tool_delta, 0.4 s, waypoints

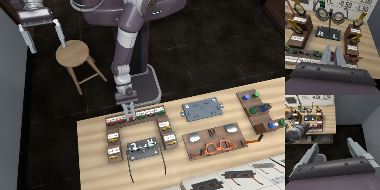R -344 460 387, 16 73 -66, -94 -10 -34, 94. L -53 698 187, 18 57 -80, -98 0 -22, 17. Base. Camera 782, 0 92 39, 100 0 0

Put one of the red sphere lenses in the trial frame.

R500500500500500500500 L655506532501501500491 B500500500
